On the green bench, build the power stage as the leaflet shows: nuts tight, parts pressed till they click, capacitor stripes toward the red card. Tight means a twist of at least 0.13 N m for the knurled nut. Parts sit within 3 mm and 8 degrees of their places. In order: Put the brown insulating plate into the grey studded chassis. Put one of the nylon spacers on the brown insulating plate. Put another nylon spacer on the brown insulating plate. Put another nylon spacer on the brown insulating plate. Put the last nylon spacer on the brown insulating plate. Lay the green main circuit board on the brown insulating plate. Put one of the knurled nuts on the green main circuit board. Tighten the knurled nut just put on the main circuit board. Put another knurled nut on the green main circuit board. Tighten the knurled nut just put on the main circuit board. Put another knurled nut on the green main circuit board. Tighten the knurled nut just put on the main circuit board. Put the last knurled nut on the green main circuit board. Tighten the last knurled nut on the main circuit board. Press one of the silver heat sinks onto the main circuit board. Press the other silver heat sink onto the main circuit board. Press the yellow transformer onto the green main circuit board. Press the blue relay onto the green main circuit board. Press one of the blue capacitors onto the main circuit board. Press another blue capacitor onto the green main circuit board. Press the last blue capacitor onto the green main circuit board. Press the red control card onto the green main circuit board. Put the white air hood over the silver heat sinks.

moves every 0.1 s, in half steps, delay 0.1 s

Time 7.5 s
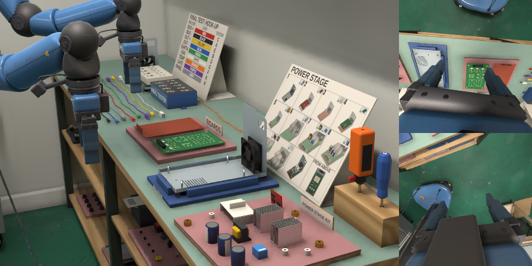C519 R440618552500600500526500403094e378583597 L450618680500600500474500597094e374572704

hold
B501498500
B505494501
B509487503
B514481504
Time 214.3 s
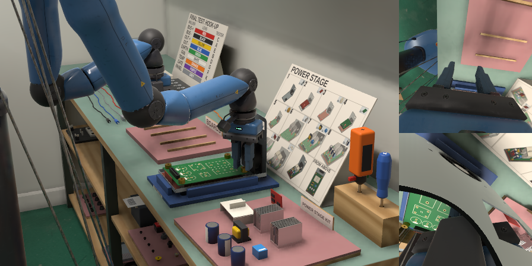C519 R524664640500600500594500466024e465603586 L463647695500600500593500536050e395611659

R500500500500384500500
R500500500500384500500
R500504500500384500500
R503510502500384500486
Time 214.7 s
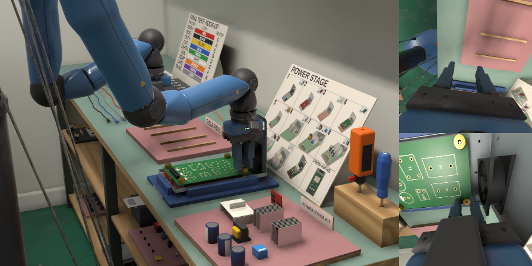C519 R524665640499600500579500562024e466603586 L463647695500600500593500536050e395611659

R504510501500414500500
R503504500500462500500
hold
hold
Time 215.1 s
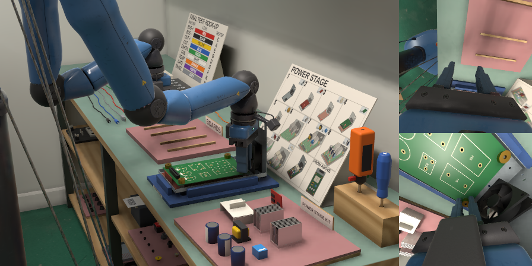C519 R525666640499600500539501592017e466602587 L463647695500600500593500536050e395611659

R500502500500532500500
R500502500501580498500
R500502500500608500500
R500502500500616500500
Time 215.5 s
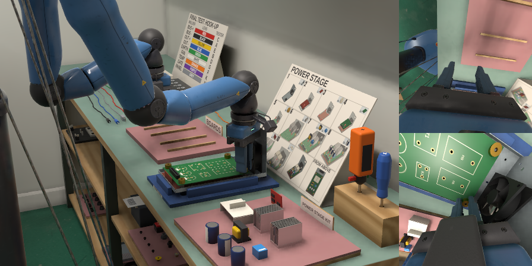C519 R525666640500600500564500577017e466603586 L463647695500600500593500536050e395611659

R500502500500618500500
R500502500500618500500
R500502500500616500500
R500502500499616502500
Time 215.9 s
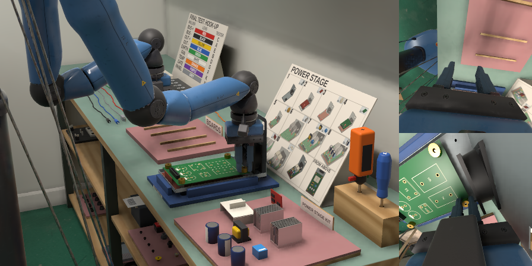C519 R525666640500600500599500487017e466603586 L463647695500600500593500536050e395611659

R498502499499616502500
R498502499500618500500
R498502499500618500500
R498502499500616500500
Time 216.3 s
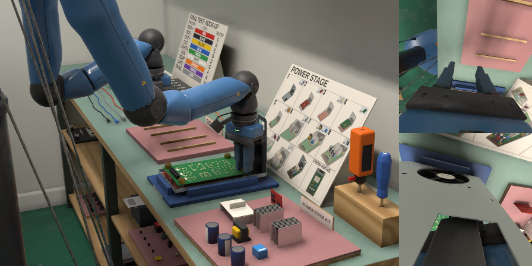C519 R525666640500600500561500421017e466603586 L463647695500600500593500536050e395611659

R498502499500616500500
R498502499499616502500
R499502502499616502500
R499502502500616500500
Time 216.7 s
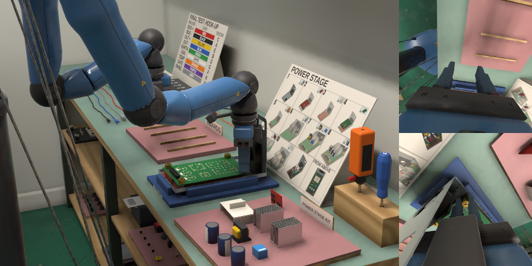C519 R525666640500600500466500406017e466602586 L463647695500600500593500536050e395611659

R499502502500616500500
R499502502500616500500
R499502502500586500500
R499502502500538500500
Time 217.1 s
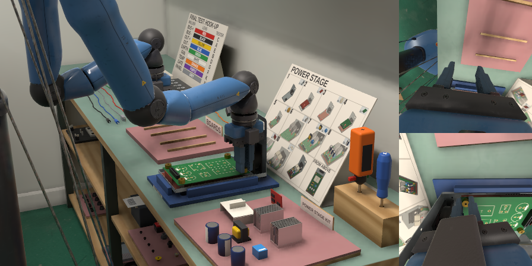C519 R525666640500600500406500465017e466603586 L463647695500600500593500536050e395611659

hold
hold
R500500500500500500500
hold
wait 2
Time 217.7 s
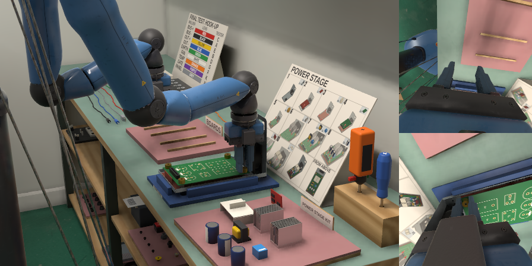C519 R525666640500600500403500474017e466603586 L463647695500600500593500536050e395611659

R500500500500500500510
R500500500500500500506
hold
hold
R500498500500494500500
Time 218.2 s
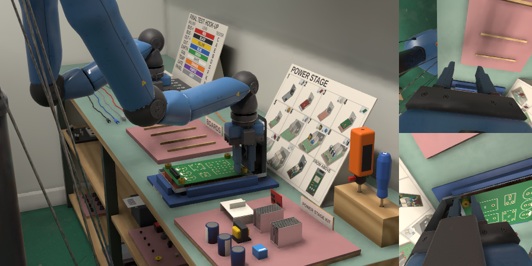C519 R525666640500600500403500474026e466603586 L463647695500600500593500536050e395611659

R497494500500456500500
R494488501500416500500
R496490499500396500500
R498496499500388500500
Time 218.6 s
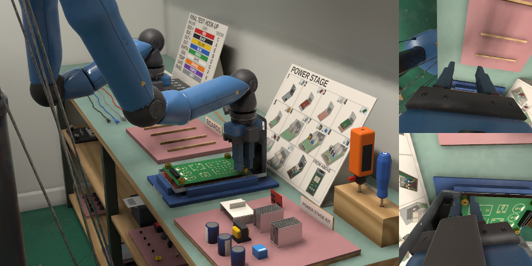C519 R524665640500600500431500428023e465603586 L463647695500600500593500536050e395611659

R500500500500384500500
R500500500500384500500
R500500500500384500500
R500500500500384500500
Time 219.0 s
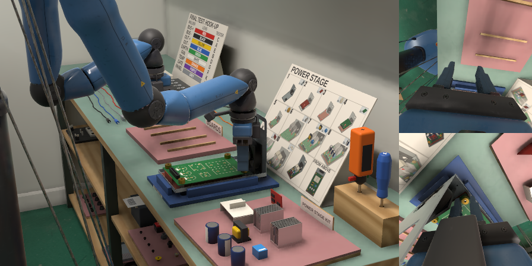C519 R524665640500600500513500401023e465603586 L463647695500600500593500536050e395611659

R498500499499384502500
R498498499499384502500
R500498500500384500500
R500500500502384501500
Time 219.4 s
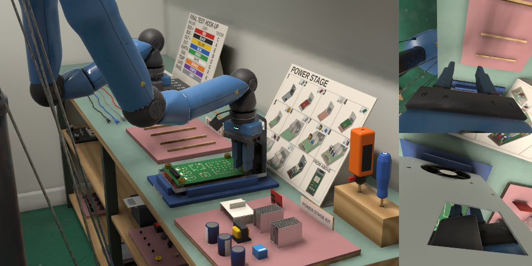C519 R524665640500600500585500448023e465603586 L463647695500600500593500536050e395611659

R500500500500384500500
R500500500500384500500
R499500502500382500500
R500500500500382500500
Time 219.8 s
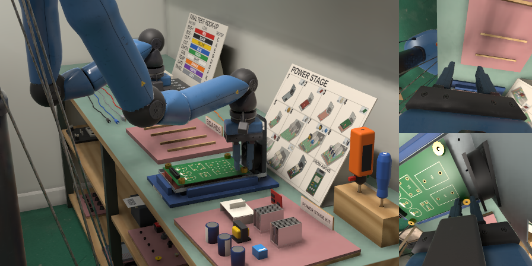C519 R524665640500600500594500534023e466603586 L463647695500600500593500536050e395611659

R500504500500384500500
R504510501502386501486
R504510501502420501500
R502504501500468500500
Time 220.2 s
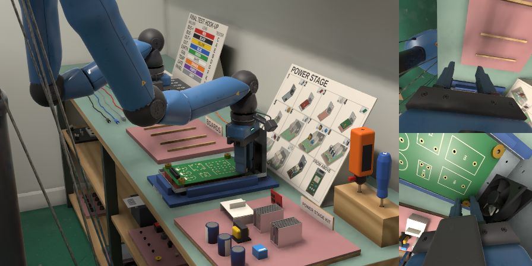C519 R525666640499600500546500589023e466603586 L463647695500600500593500536050e395611659

hold
hold
hold
hold
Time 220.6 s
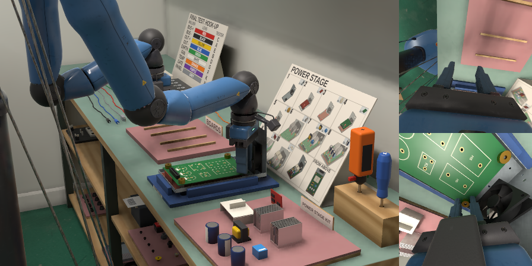C519 R525666640499600500540500592020e466602587 L463647695500600500593500536050e395611659

hold
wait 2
R500500500500548500500
R500500500500598500500
R500500500500614500500
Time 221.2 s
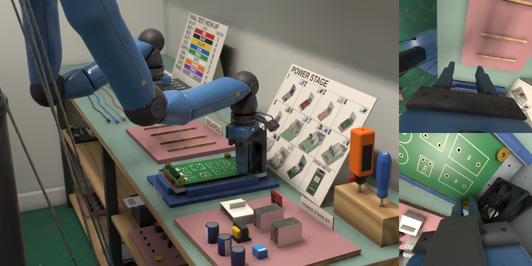C519 R525666640499600500553501585017e466602587 L463647695500600500593500536050e395611659

R500500500500614500500
R500500500498614499500
R500500500498614499500
R500500500500614500500
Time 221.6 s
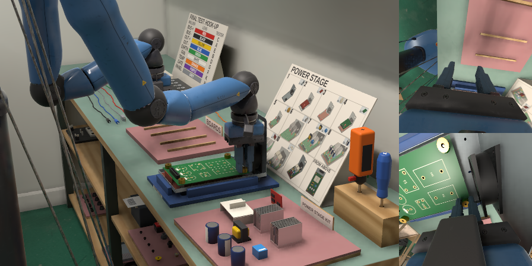C519 R525666640500600500599500513017e466602587 L463647695500600500593500536050e395611659

R498500499500614500500
R498500499500614500500
R498500499500614500500
R498500499500614500500
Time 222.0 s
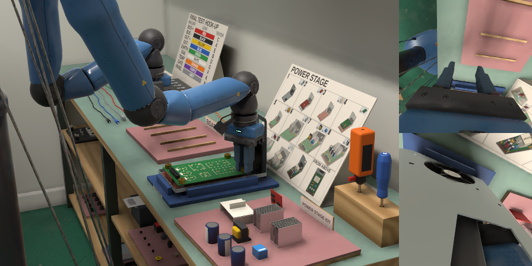C519 R525667640500600500566500425017e466603586 L463647695500600500593500536050e395611659

R498500499500608500500
R500500500500568500500
R502500501500524500500
hold
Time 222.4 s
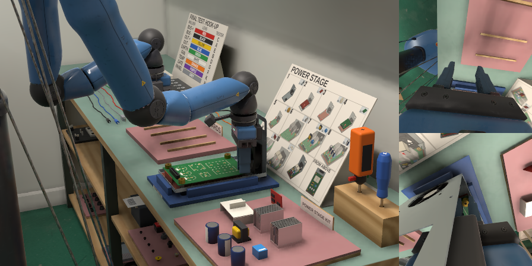C519 R525667640500600500511500401016e466603586 L463647695500600500593500536050e395611659

hold
R500498500500544500500
R500498500500580500500
R500498500500558500500
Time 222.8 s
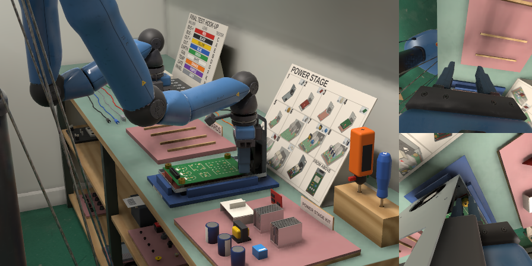C519 R525667640500600500487500401016e466603586 L463647695500600500593500536050e395611659

R500498500500522500500
hold
hold
hold
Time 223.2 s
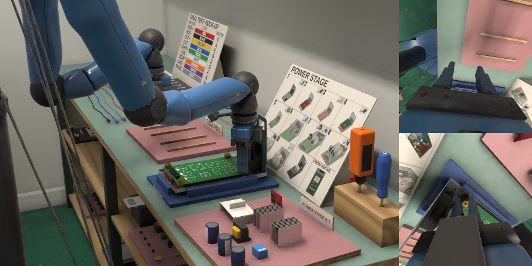C519 R525667640499600500470500405017e466603586 L463647695500600500593500536050e395611659

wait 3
R500496500500534500500
R500496500500566500500
R500496500500578500500
R500498500500574500500
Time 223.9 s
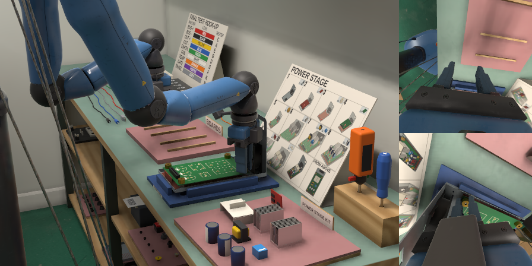C519 R525666640499600500436500423017e466603586 L463647695500600500593500536050e395611659

R500498500498546499500
hold
hold
hold
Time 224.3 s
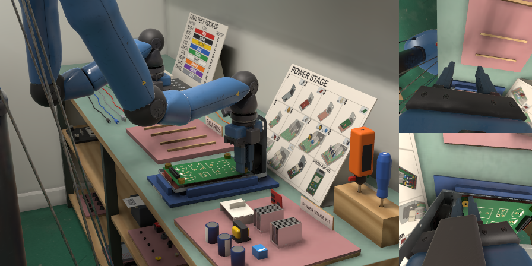C519 R525666640500600499422500438016e466603586 L463647695500600500593500536050e395611659

R499498502500544500500
R499498502500580500500
R500498500500558500500
hold
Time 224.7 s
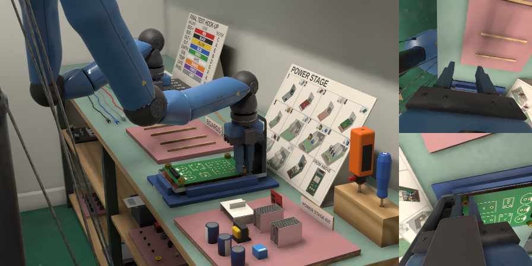C519 R525666640500600500405499470017e466602587 L463647695500600500593500536050e395611659

R500498500500504500500
hold
R500498500500502500510
R500498500500502500506
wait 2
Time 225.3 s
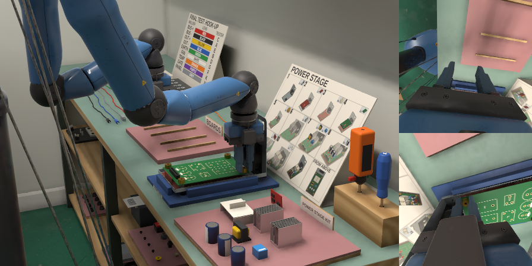C519 R525666640500600500404499472017e466602587 L463647695500600500593500536050e395611659

hold
hold
R498498499
R498488499
R500472500
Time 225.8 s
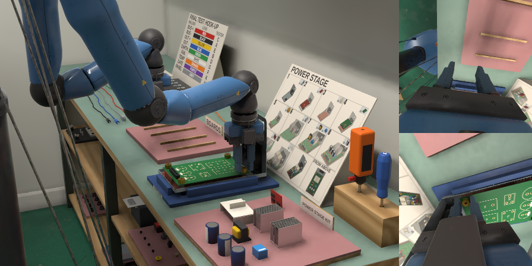C519 R525666640500600500404499472023e466602587 L463647695500600500593500536050e395611659

R501450498
R503438490500498500500
R507454448500494500500
R513478404500494500540
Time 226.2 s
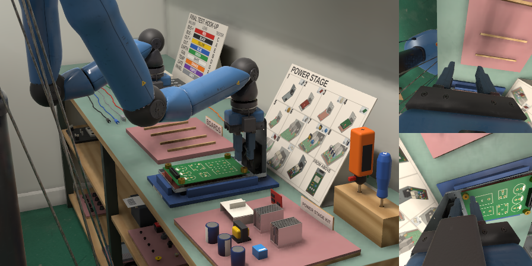C519 R525656639500600500404500472023e466603586 L463647695500600500593500536050e395611659

R516492381500494500540
R516498374500492500540
R516502374499492502540
R515502375499492502540
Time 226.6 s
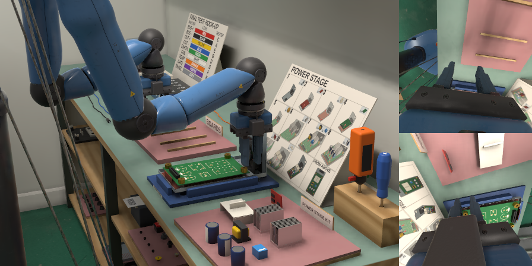C519 R528653616500600501406500467023e461607574 L463647695500600500593500536050e395611659

R516502377498492499536
R516502377498492499500
R516506384497494500500
R513516397497496500500
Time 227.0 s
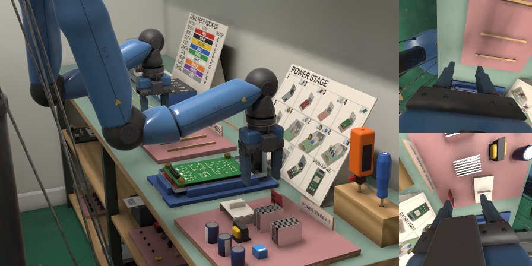C519 R532653588500600501408500461073e456609566 L463647695500600500593500536050e395611659

R507532438498496499500
R503544477
R501530496499498502500
R500510500
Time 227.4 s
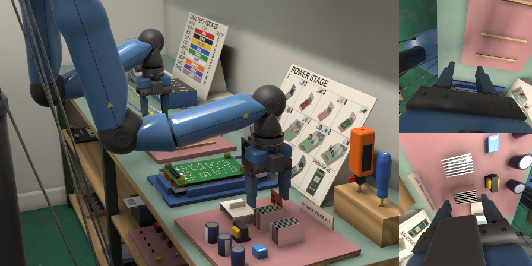C519 R534660574500600500409500458073e455609563 L463647695500600500593500536050e395611659

hold
hold
hold
hold
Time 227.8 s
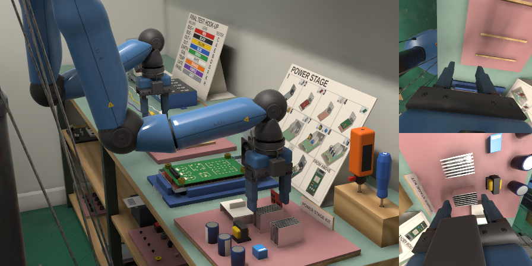C519 R534661574499600500409500458073e455609563 L463647695500600500593500536050e395611659

R500514500
R500528500
R500532500
R500526500498500499473
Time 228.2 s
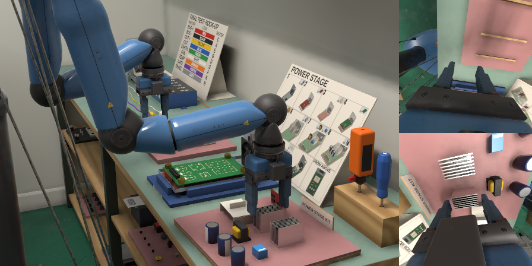C519 R534664574499600500409499458073e455609563 L463647695500600500593500536050e395611659

R500514500
hold
hold
hold
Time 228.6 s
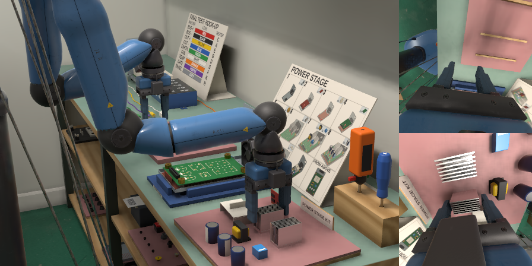C519 R534668574500600499409500458062e455609563 L463647695500600500593500536050e395611659

hold
R500498500
R500490500
R500478503
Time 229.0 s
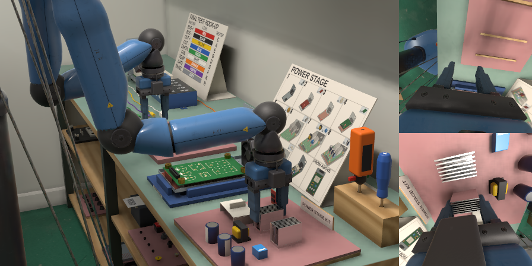C519 R534667574500600499409499458059e455609563 L463647695500600500593500536050e395611659

R496458512
R491444528
R479446560502502501500
R471456591
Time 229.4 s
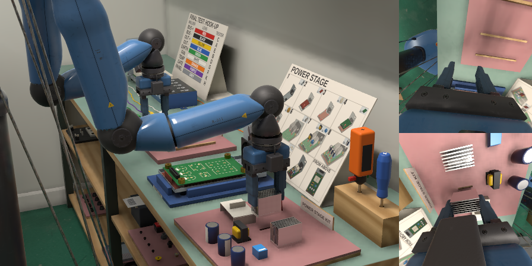C519 R533658579500600500409500459059e455609563 L463647695500600500593500536050e395611659

R466472607500502500500
R464484613500504500500
R462494615
R464498616502502501500
